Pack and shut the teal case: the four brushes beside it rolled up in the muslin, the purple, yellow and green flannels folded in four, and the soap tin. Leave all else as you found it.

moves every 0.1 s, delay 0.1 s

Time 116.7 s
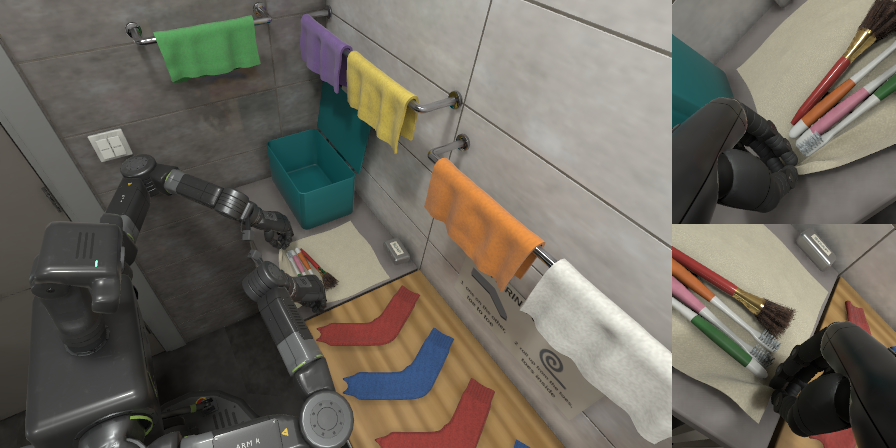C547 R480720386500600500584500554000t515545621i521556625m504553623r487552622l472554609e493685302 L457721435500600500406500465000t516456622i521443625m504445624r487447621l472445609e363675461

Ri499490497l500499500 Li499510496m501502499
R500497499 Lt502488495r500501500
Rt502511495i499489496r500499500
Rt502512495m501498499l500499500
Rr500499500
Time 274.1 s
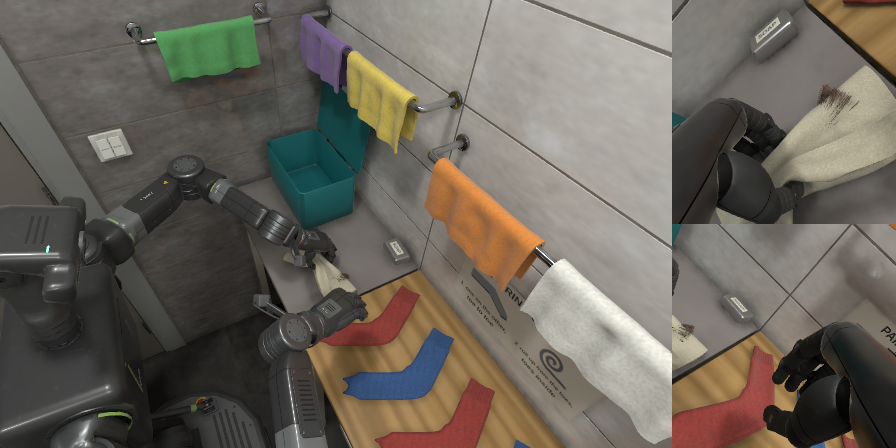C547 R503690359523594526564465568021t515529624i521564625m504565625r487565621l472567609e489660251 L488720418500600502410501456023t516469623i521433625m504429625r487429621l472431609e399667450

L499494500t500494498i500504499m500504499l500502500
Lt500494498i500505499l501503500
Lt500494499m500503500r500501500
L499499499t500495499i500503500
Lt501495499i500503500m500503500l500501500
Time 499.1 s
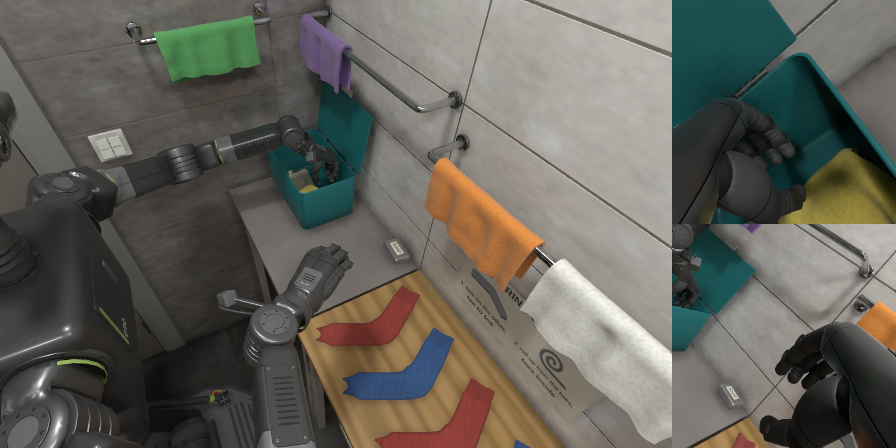C547 R493652360525582552536443574041t514519625i521575626m504575626r488576621l472578609e488618240 L490697487495600498410494456027t515475625i521432625m504432625r488432621l472430609e397655451

L480472504496500507500
L479472503496500507500
L477473503496500507500
L475475502496500507500
L476479502497500507500
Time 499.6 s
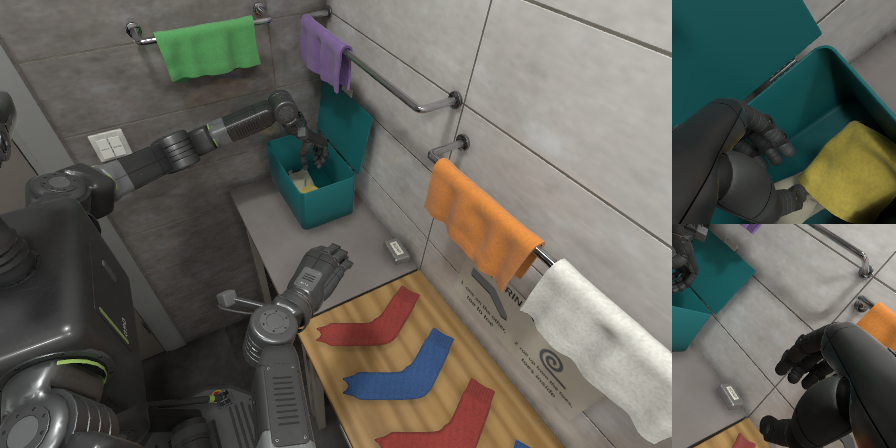C547 R493652360525582552536443574041t514519625i521575626m504575626r488576621l472578609e488618240 L479684489483598491412481457027t515475625i521432625m504432625r488432621l472430609e394648455

L480484501497500506500
L487489500498500504500
L493494500
hold
hold
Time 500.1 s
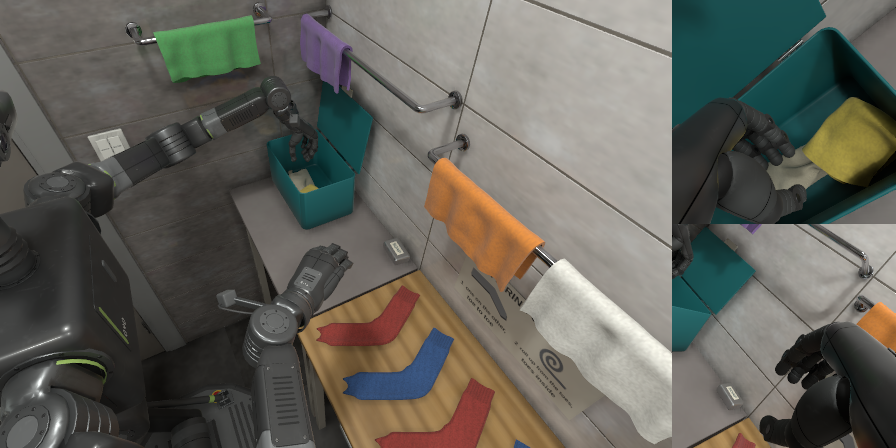C547 R493653360525582552536443574041t514519625i521575626m504575626r488576621l472578609e488618240 L472680490477597489413474457027t515475625i521432625m504432625r488432621l472430609e393645456

R500496499 L502493493501500498500t500501500i500498500m500498500r500498500l500498500
R501492499501500499500t501499500 L504486487503499496500t500502500m500497500r500497500l500497500
R502487498502500499500 L507477480504498493500t500504500i500496500m500496500r500496500l500496500
R503484497502499499500r500501500l500501500 L509472475505497490500t500502500i500498500m500498500r500498500l500498500
R504482498502499499500t500499500 L510469472506497489500t500505500i500495500m500496500r500495500l500496500
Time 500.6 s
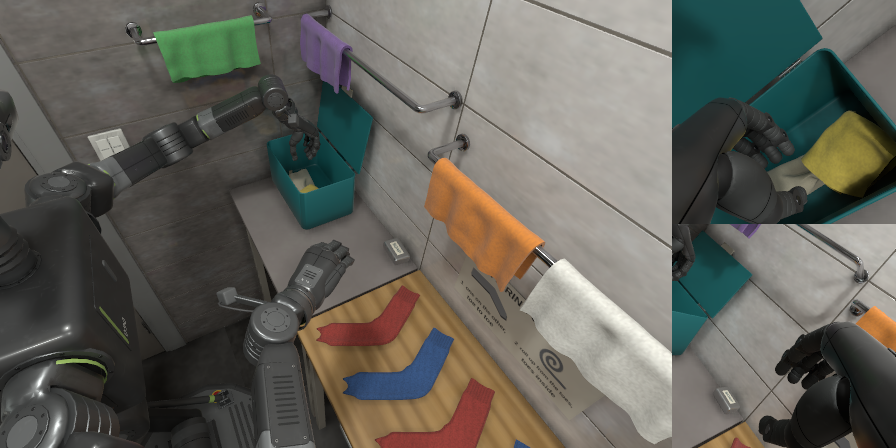C547 R494648360525581553535441573042t515518625i521575626m504575626r488576621l472578609e487616239 L476672483486599493412484454034t515477624i521429625m504429625r488428621l472426609e389646457

R504482498503500499500 L510469471506498489500t500502500i500498500m500498500r500498500l500498500
R505481499503500498500 L509466475505498490500t500505500i500496500m500496500r500496500l500496500
R505481499503500498500 L507462480505498490500t500503500e498491503
R505479500503500499500 L506457484505498491500
R504478500503500499500 L503455487505499492500
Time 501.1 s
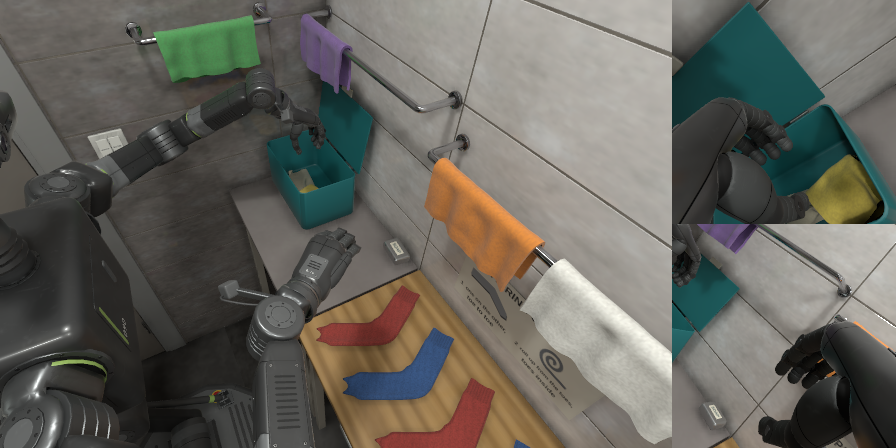C547 R497639360527578557533437570043t515518625i521575626m504575626r487577621l472578609e486614237 L481655472504600503413505450043t515482624i521424625m504424625r488424621l472422610e387643458

R505477500504500498500 L503453488504499492500
R505478499504500498500 L503453488504499492500
R505478499504500498500 L503453488505499492500
R505478500503500498500 L502453489505499492500
R505478500503500499500e498492499 L502452492504499493500
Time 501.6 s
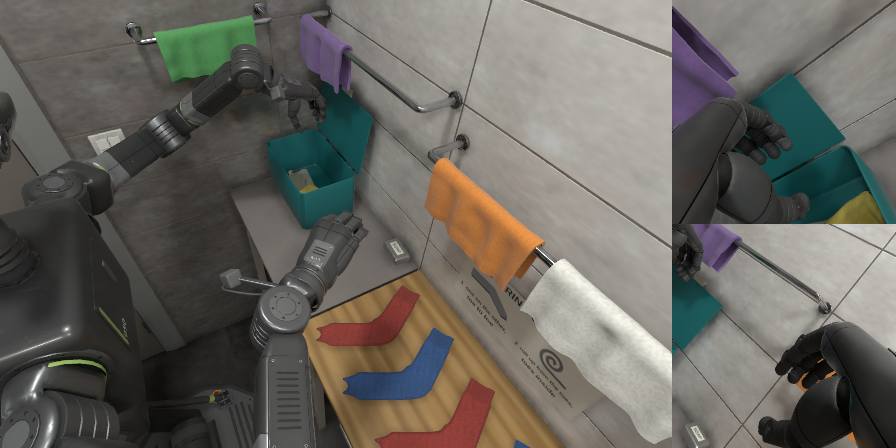C547 R500628360529573561531432566043t515518625i521575626m504575626r487577621l472578609e485611236 L483631467518598511416521450043t515482624i521424625m504424625r488423621l472422610e392637458

R505478500504500499500e497491498 L503452495503499494500
R505478499504499498500 L503452500503500496500
R506478498504499498500 L503453503502500497500
R506477498504499498500 L503452504502500497500
R506477499503499498500 L503452504502500497500
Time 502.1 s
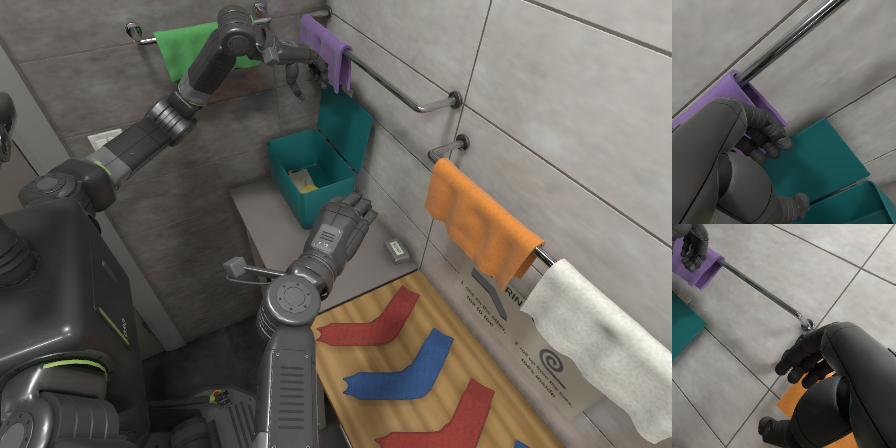C547 R504617361530568566529427562043t515518625i521575626m504575626r487577621l472578609e483608235 L485608467525596515418529450043t515482624i521424625m504424625r488423621l472422610e400625456

R506478499503499498500 L502453504502500497500
R505478499504498498500 L503455506502500497500
R505480498 L507462510
R505481498503499499500 L512471514501500498500
R505483499 L517481520501501499500
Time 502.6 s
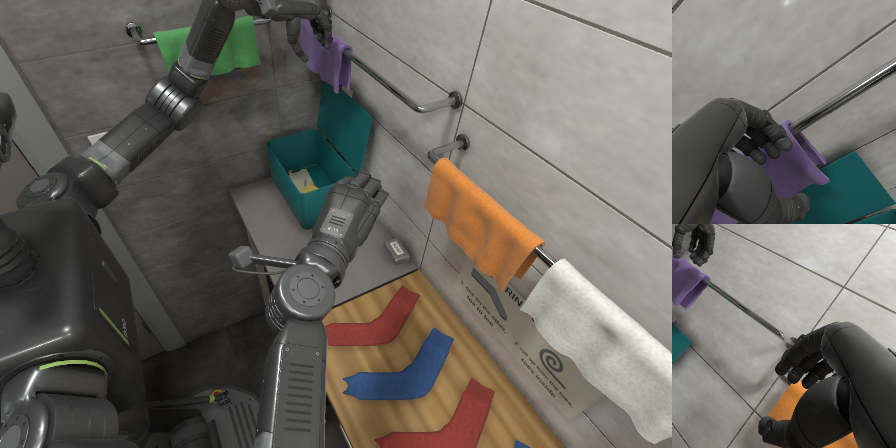C547 R507607360530564570525423559043t515518625i521575626m504575626r487577621l472578609e482605234 L489588472528594517419533451043t515482624i521424625m504424625r488423621l472422610e407611451

R504484500502500499500 L520488524
R504486500502500499500 L520492525
R503488499502500499500 L518495522
R501490499 L513500516
R500494499 L509506511501500499500t500499500i500501500m500501500r500501500l500501500
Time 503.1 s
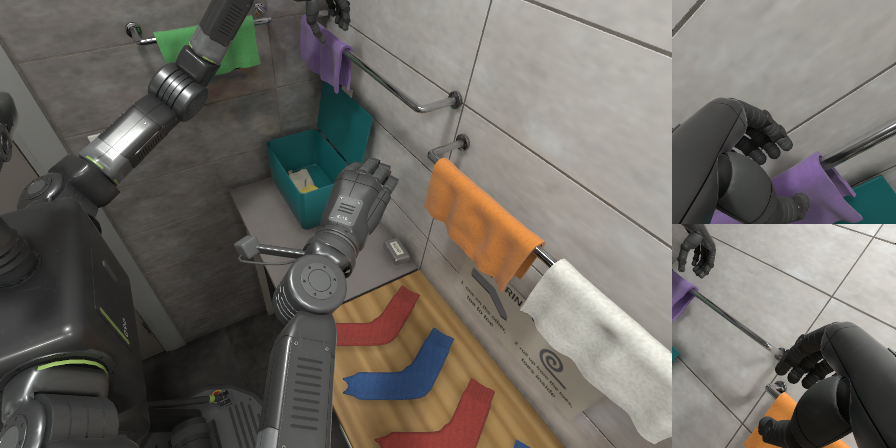C547 R510601360531562572524421557043t515518625i521575626m504575626r487577621l472578609e481603235 L499585483528594517419533452043t515482624i521424625m504424625r488423621l472422610e414602444

L505511508
L504514506m499500500r500502500
L503515505t500499500i500501500m500501500l500501500
L503514504
L501511502
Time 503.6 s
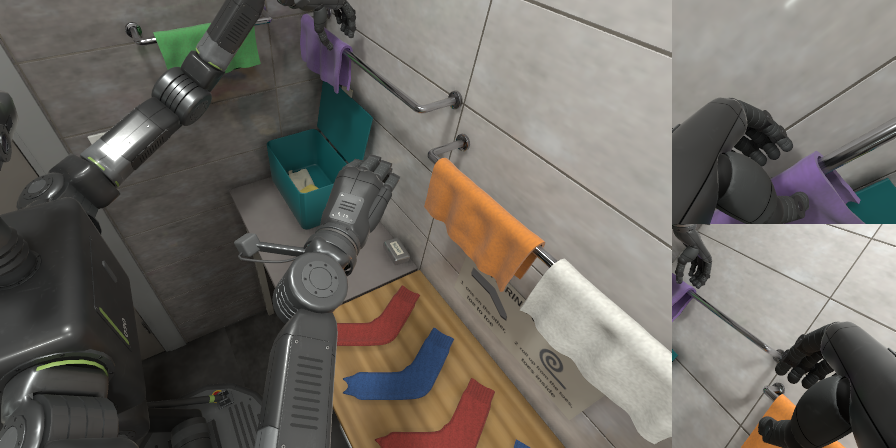C547 R510600361531562572524421557043t515518625i521575626m504575626r487577621l472578609e481602235 L502592486529594518419534452041t515481624i521425625m504425625r488425621l472423610e414607445

L501508501
L500504500
L499501500
hold
hold
hold
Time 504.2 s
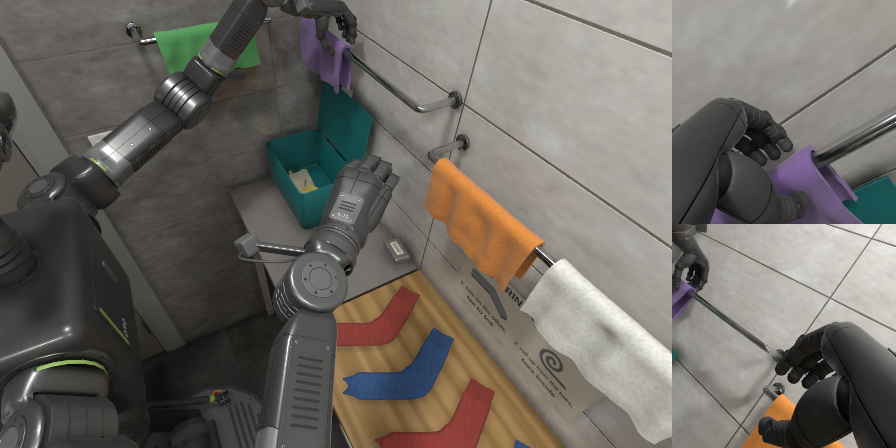C547 R510600360531562572525421557043t515518625i521575626m504575626r487577621l472578609e481602235 L502594487529594518419534452040t515481624i521426625m504426625r488425621l472423610e414608446

Lt500499500i500501500r500503500l500503500
Lt500495500i500503500m500501500
Lt500498500m500502500r500501500l500501500
Lt500498500m500501500r500504500l500504500
Lt500496499i500503500m500502500r500505500l500505500
Lt500499500i500501500m499500500r500502500l501502500
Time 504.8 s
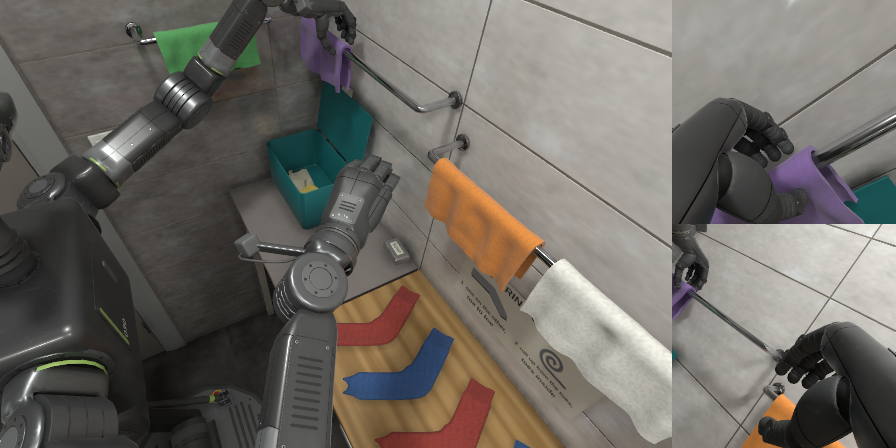C547 R510600360531562572525421557043t515518625i521575626m504575626r487577621l472578609e481602235 L502594487529594518419534452034t515477624i521429625m504427625r488431621l472429610e414608446

Lt500496500i500502500m500501500r500503500l501503500
Lt500499500i500502500m500502500r500500501l500501500
Lm500501500r500503500l500503500
Lt500496499i500503499m500501500r500503500l500503500
Lt500499500i500501500m500503500r500499500l500499500
Lt500497500i500502500m500501500r500502500l500502500
hold
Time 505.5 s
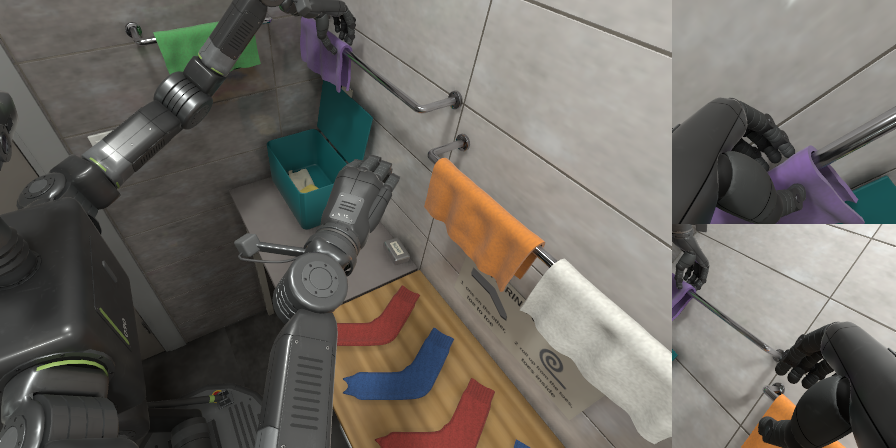C547 R510600360531562572524421557043t515518625i521575626m504575626r487577621l472578609e481602235 L502594487529594518419534452027t515474624i521433625m504431625r488433622l472432610e414608446

Lt500496500i500502500m500501500r500503500l500503500
Li500502500r500502500
Lt500496499r500502500l500502500
Lt500496499i500502500m500501500r500503500l500502500
Lm500501500
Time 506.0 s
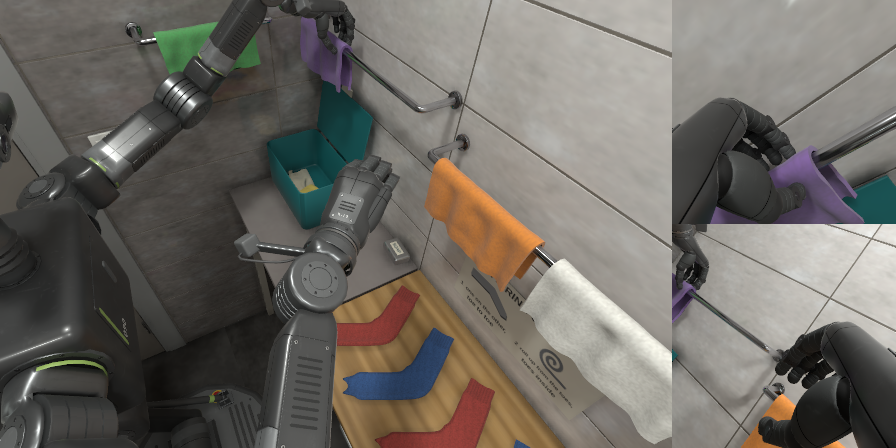C547 R510600360531562572524421557043t515518625i521575626m504575626r487577621l472578609e481602235 L502594487529594518419534452024t515472624i521435625m504432625r488436622l472435610e414608446

Lt500496499
Lt500495499i500502499m500501500l500501500
hold
hold
hold
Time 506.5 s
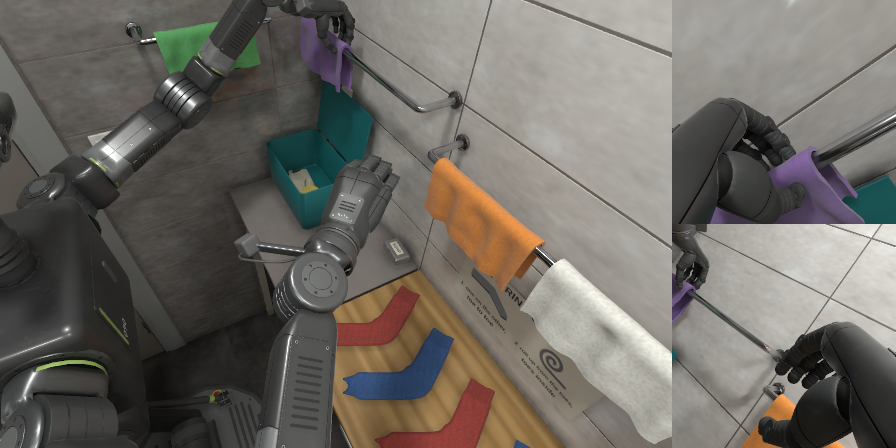C547 R510600360531562572525421557043t515518625i521575626m504575626r487577621l472578609e481602235 L502594487529594518419534453023t515473624i521437625m504433625r488437622l472437610e414608446

hold
hold
hold
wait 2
L500499497500501499500e497500502
L501499494501501498500
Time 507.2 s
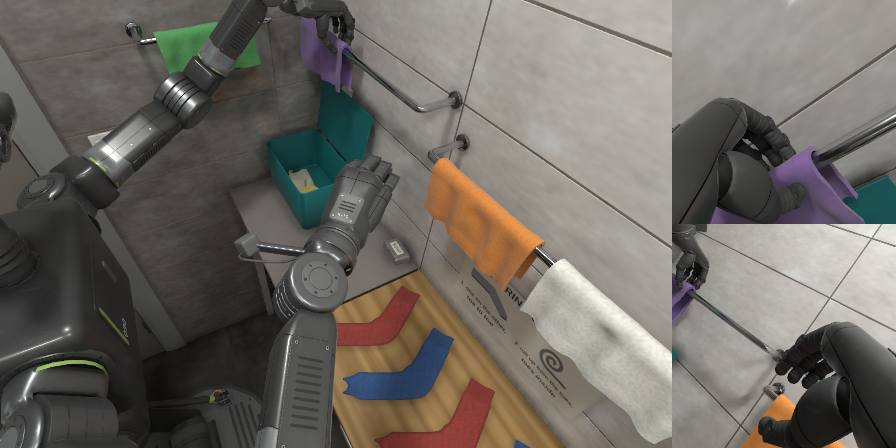C547 R510600360531562572524421557043t515518625i521575626m504575626r487577621l472578609e481602235 L502594487529594518419534453022t515473624i521437625m504433625r488437622l472437610e414608446

L503499490501500497500
L504500487502500496500
R499499499 L505500486502501496500
L505500486502501496500
L505499486502501496500i500501500r500503499
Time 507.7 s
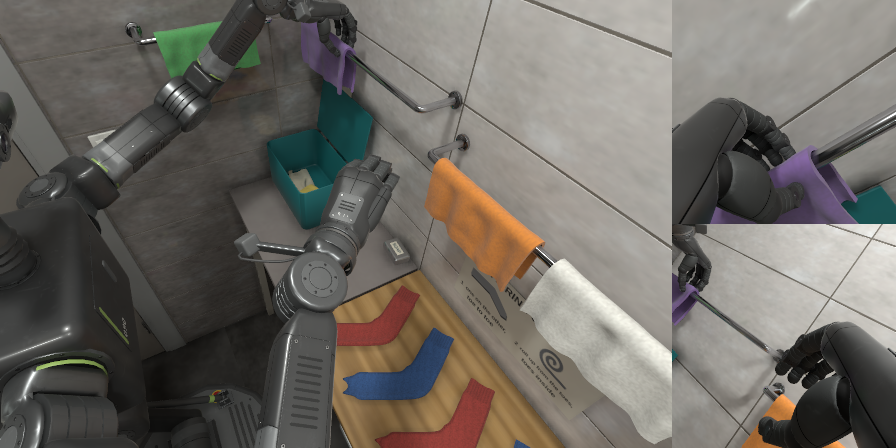C547 R510600361531562572525421557043t515518625i521575626m504575626r487577621l472578609e482602235 L505594482535592520420540455022t514472624i521437625m504433625r487436623l472437610e413613448

L504500486502501496500
L504500486502501495500
L504500486502501495500
L504499486502501496500
L504499486502501496500
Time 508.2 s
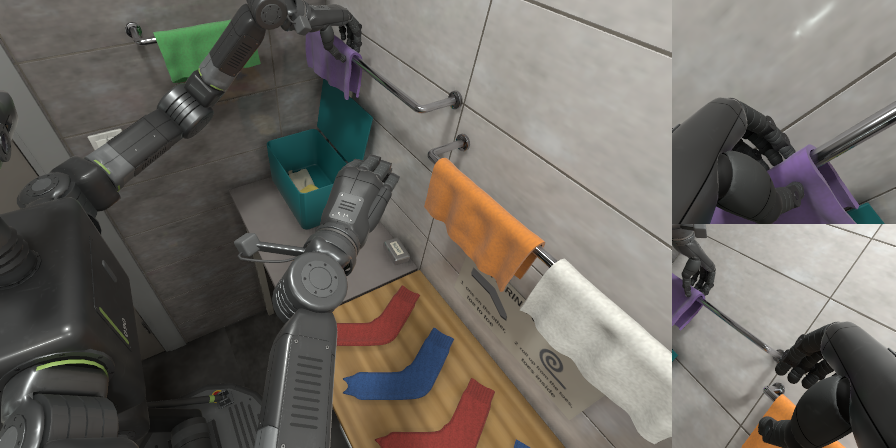C547 R510600361531562572525421557043t515518625i521575626m504575626r487577621l472578609e481602235 L507594475542588523423548458022t514471624i521436625m504433625r487436622l472437610e412618449

L505500486502501496500
L505500486502501495500
L504500486502501495500
L504500486502501495500
L504500486503501496500
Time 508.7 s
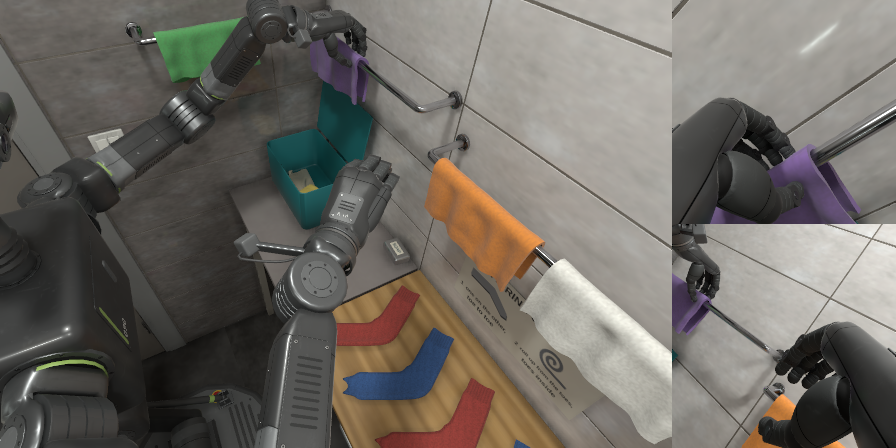C547 R510600361531562572524421557043t515518625i521575626m504575626r487577621l472578609e481602235 L510594469549583525426555461022t515471624i521436625m504433625r487436622l472437610e412622450

L505500486503501496500
L505500485502501496500
L504500486502501496500
L504500486502501496500
L505500486502500496500e499505500
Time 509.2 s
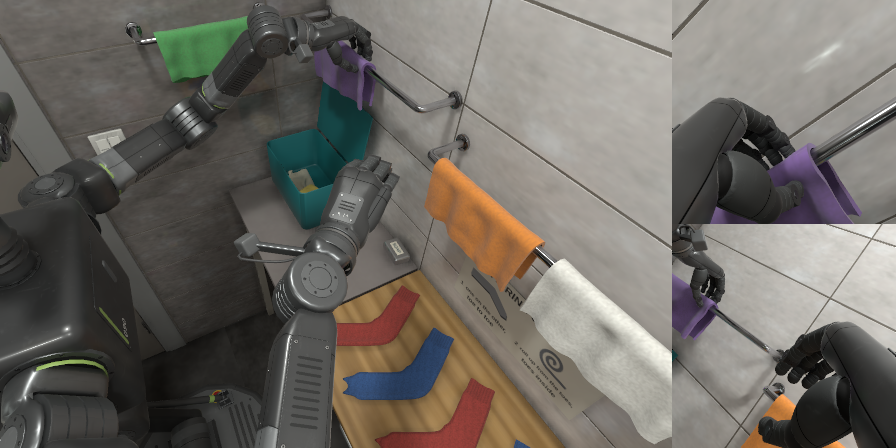C547 R510600361531562572525421557043t515518625i521575626m504575626r487577621l472578609e481602235 L513594462556578528430562465021t515470624i521435625m504433625r487436622l472437610e413626449

L505500486502500496500
L504500487502500496500
L504500486502501496500
L505500487501501496500
L504500489501501497500
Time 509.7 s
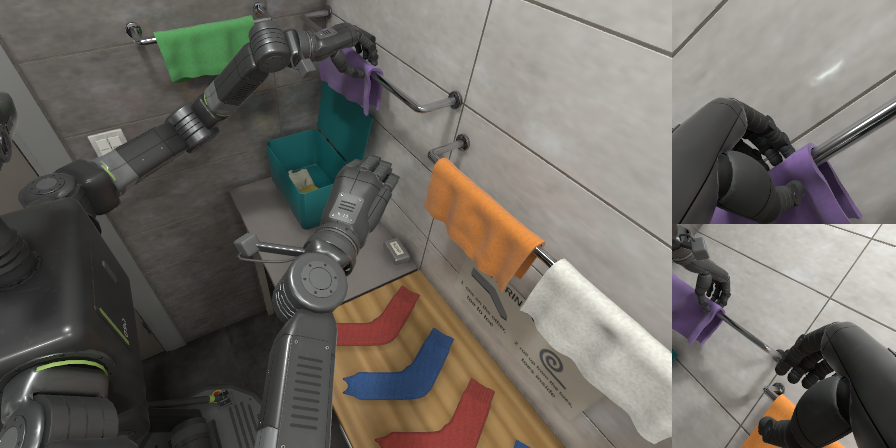C547 R510600360531562572525421557043t515518625i521575626m504575626r487577621l472578609e481602235 L516594456561573530434568468021t515470624i521435625m504433625r487436622l472437610e414628448

L502500492501500497500
L501500495
hold
hold
hold
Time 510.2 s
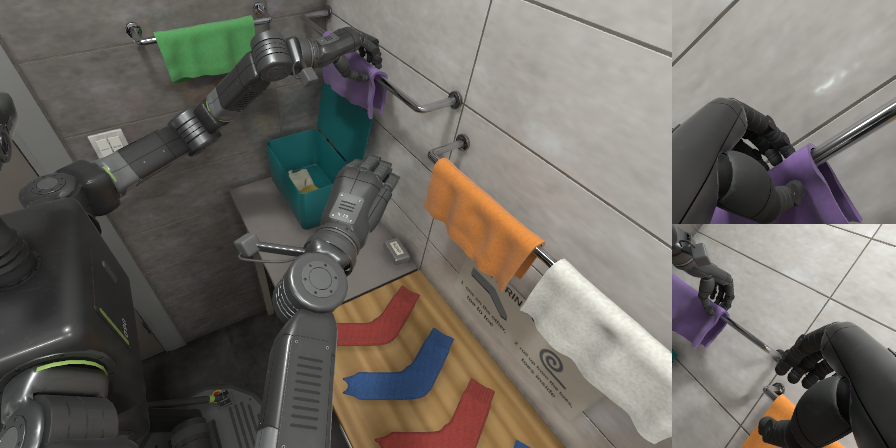C547 R510600360531562572524421557043t515518625i521575626m504575626r487577621l472578609e481602235 L518594453564571531437571469021t515470624i521435625m504433625r487436622l472437610e414629448

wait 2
L500499497
L502499493
L505500488
L506500484501501500500
L507500482501501499500
L507500482
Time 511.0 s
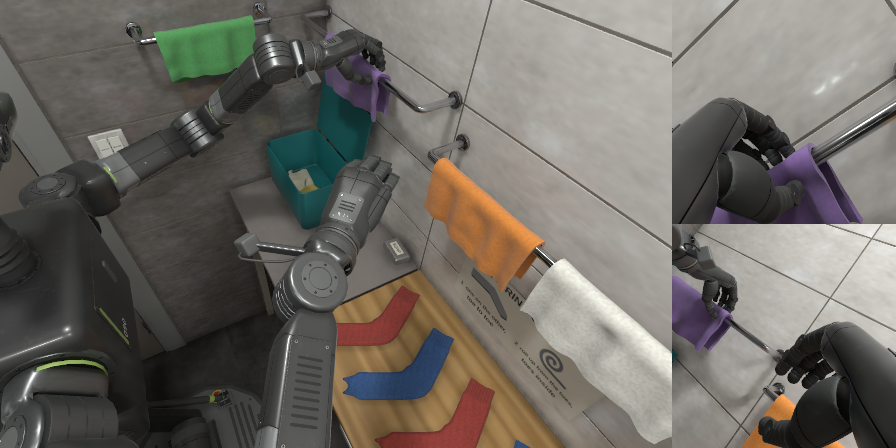C547 R510600361531562572525421557043t515518625i521575626m504575626r487577621l472578609e481602235 L520594448564570531437571470021t515470624i521435625m504433625r487436622l472437610e417629446

L507500483
L507500483500501500500
L507500483
L507500483
L507500483500500499500
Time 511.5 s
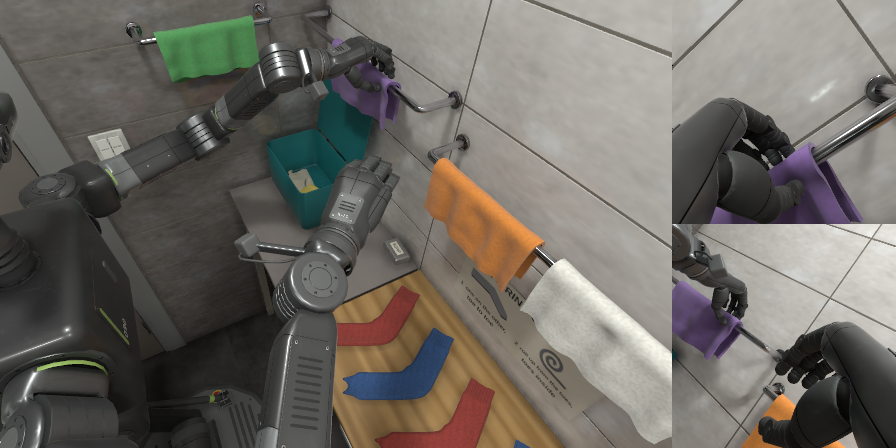C547 R510600360531562572525421557043t515518625i521575626m504575626r487577621l472578609e481602235 L524594440565570530437572471021t515470624i521435625m504433625r487436622l472437610e422629442

L508500483
L508500483501501499500
L507500484
L505500486
L503500490e504497496
